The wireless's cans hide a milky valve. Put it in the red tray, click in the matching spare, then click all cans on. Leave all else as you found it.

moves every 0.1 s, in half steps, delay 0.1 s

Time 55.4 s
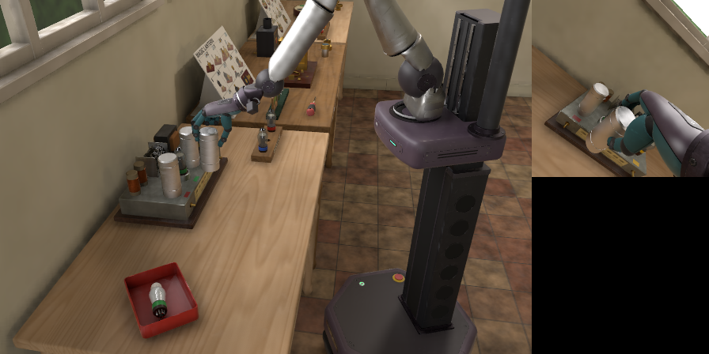C532 R456653556468595502405468506049t516514625i524577625m506577625r490542556l478542551e550544558

R432396522
R421418523499502497500
R417456524501502498500
R419490522501502498500
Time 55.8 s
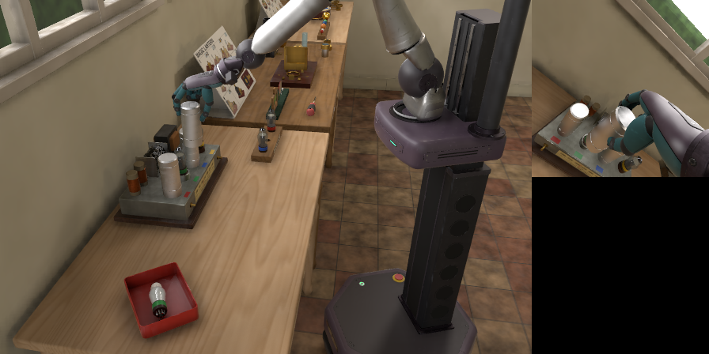C532 R444637559470595502405470507049t516514625i524577625m506577625r490542556l478542551e555540556

R441518515
R465526510
R488522505
hold
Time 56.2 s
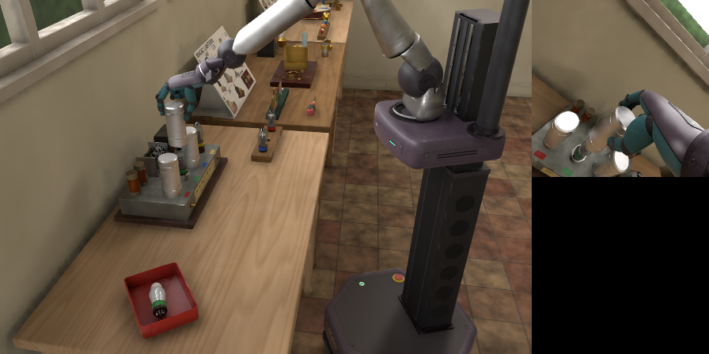C532 R434639562471596503405471508049t516514625i524577625m506577625r490542556l478542551e548545556

hold
hold
R502518501
R502540501501500498500
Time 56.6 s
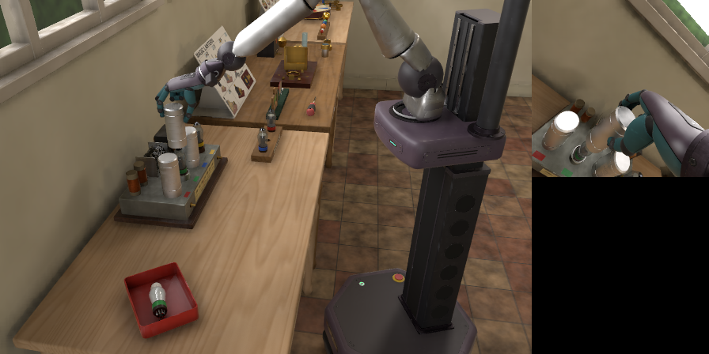C532 R434640562470595503405470508049t516514625i524577625m506577625r490542556l478542551e547546556

R502570501
R502588501
R504594501
R504586501
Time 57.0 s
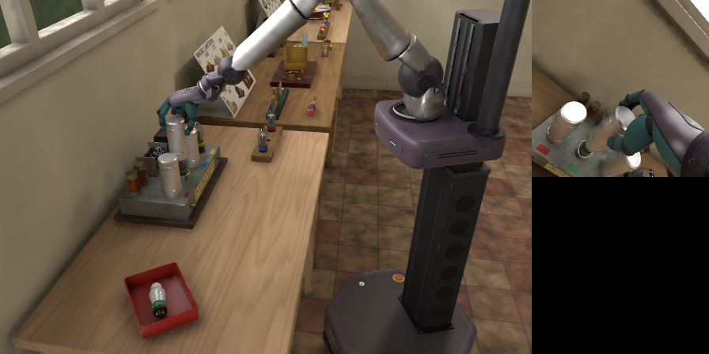C532 R434652562471596503405471508049t516514625i524577625m506577625r490542556l478542551e542550557

R501566503
R502548501
R502536501t501535491i499485498r500501500
R504532501
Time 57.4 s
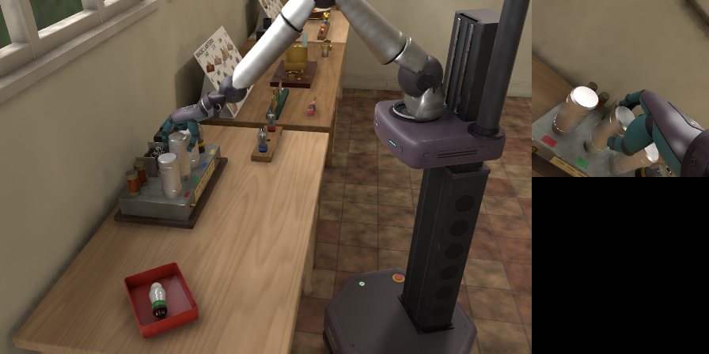C532 R434664562471596503405471508049t516514625i524577625m506577625r490542556l478542551e535557559

R504530501
R502526501
R502522501
R504522501
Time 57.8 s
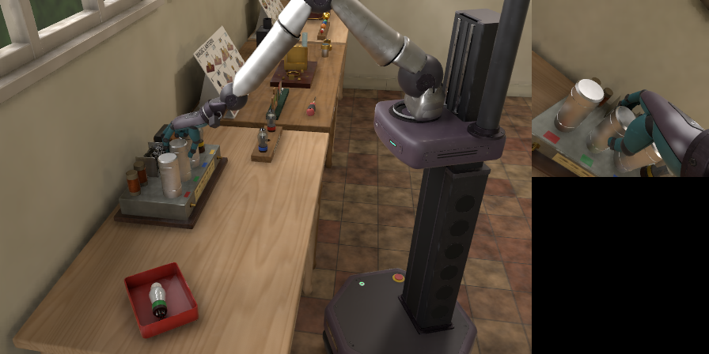C532 R434669562471596503405470508049t514514624i525577625m507577625r490543556l478542551e533560560

R504528499
R504532499
R504532499t504534491i497484497m499482495
hold
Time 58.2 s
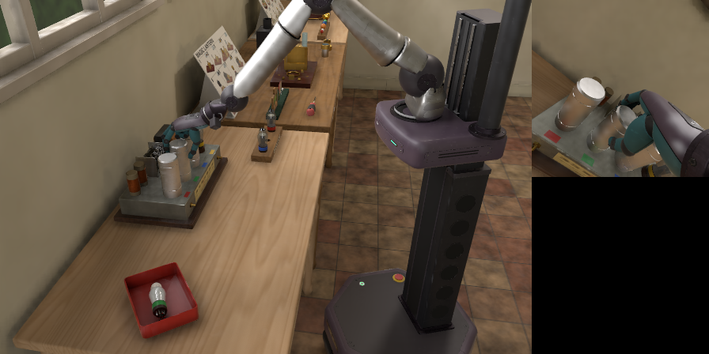C532 R434670562470595503405470508048t514515624i525577625m506578625r490543556l478542551e532561560

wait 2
R502518501t503525495i498488498m500486497
R502512501t501509499i499496499m500495499
R502506501t500499500i500501500m500501500
R502500501t500497500i500503500m500503500
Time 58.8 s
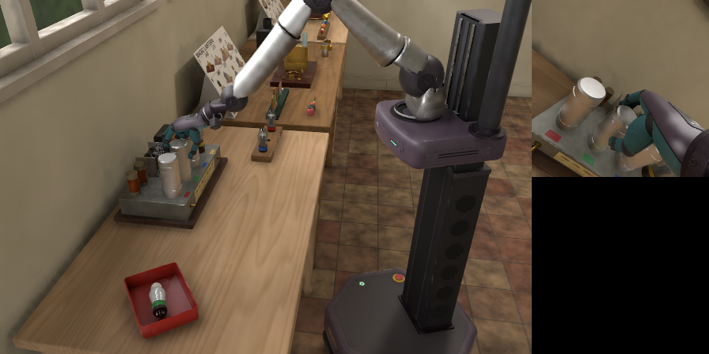C532 R434670562471596503405471508049t513515624i524578625m505579625r490543556l478542551e532561560

R502496501t500495500i500505500m500505500
R502488501t501484500i500517500m501517500r500500503l500498504
R504474501t502472498i499522500m501526500r500498504l500499503
R504456501t502478499i499519500m501521500r500498508l501498506
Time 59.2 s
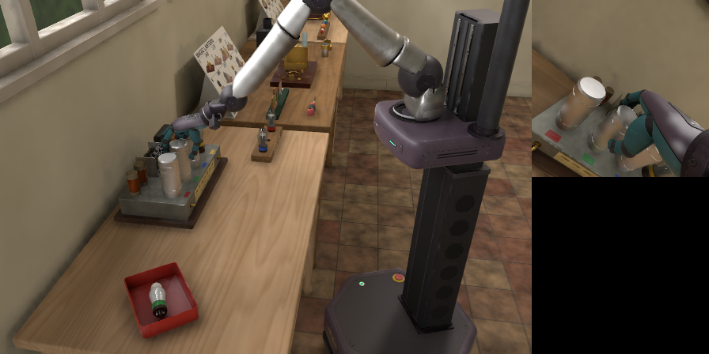C532 R434670562471596503405471508062t513508624i524585625m505586625r490543557l478541551e532561560

R504434501t501489498
R504416501t500499500i500504499r500500504l500500503
R512406502t500501500r500500502l500500502
R525406500l500500502
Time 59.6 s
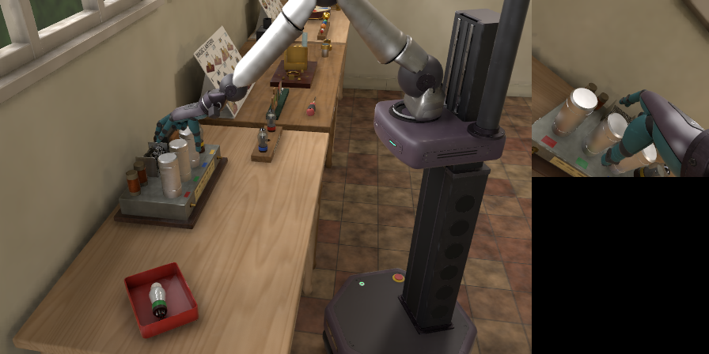C532 R434660562471596503405471508096t515487622i523603625m506606626r490541564l479539557e537555559

R549414499500498500500r500499501
R573424500499496502500r500499501
R596442501499494504500
R608458503498492506500
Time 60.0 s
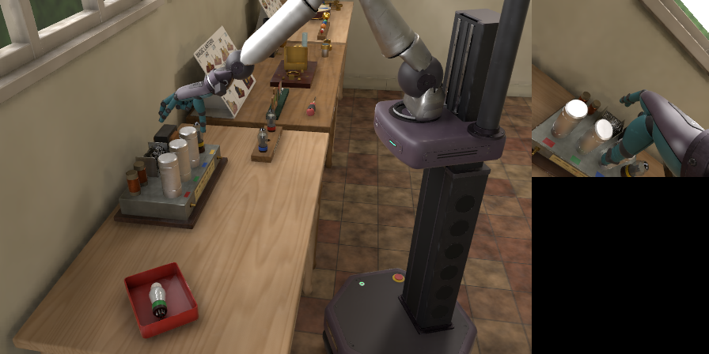C532 R441645561471596503405470507096t515488623i524606624m506606626r490540565l479539559e549545558

R609470501499492504500
R602476501499492504500
R582482499
R559488500499496502500
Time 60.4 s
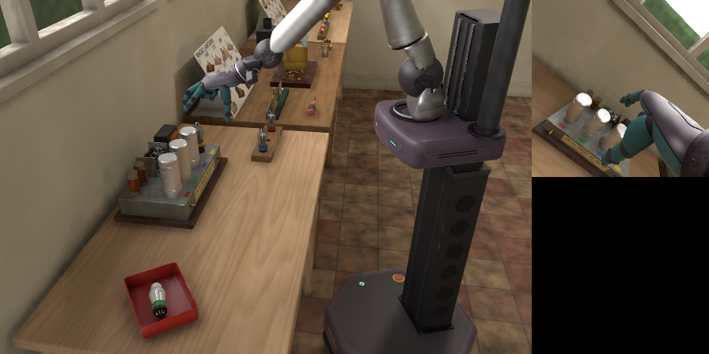C532 R459638562467595501406467503096t515488623i524606624m506606626r490540566l479539559e564535565

R532494500
R515496500
hold
hold
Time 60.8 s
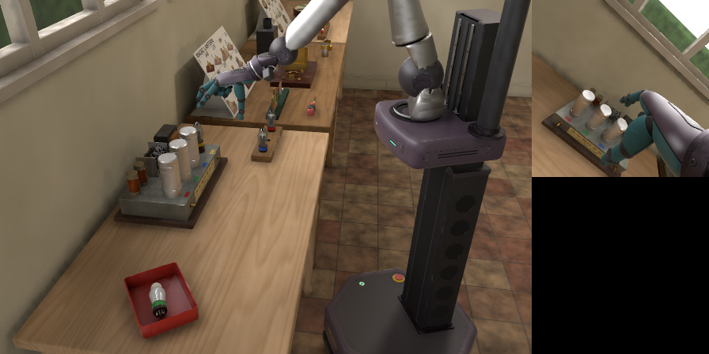C532 R466637561466594501406466501096t515488623i524606624m506606626r490540566l479539559e570533566

hold
hold
hold
hold
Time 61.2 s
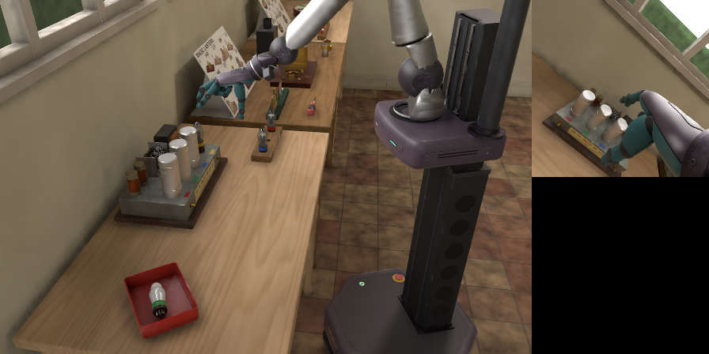C532 R466637561467594500406467501096t515488623i524606624m506606626r490540566l479539559e570533566

hold
hold
hold
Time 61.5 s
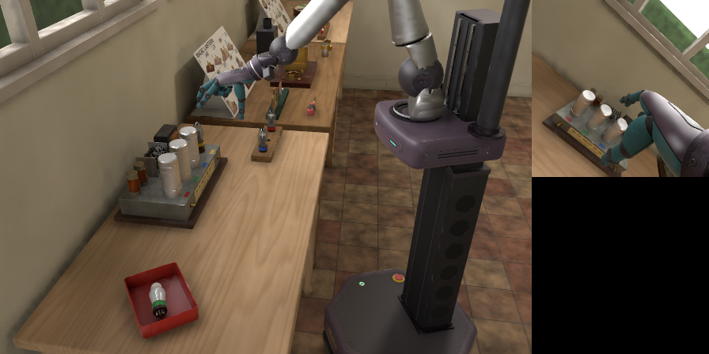C532 R466637561467594500406467501096t515488623i524606624m506606626r490540566l479539559e570533566

hold
hold
hold
hold
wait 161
done
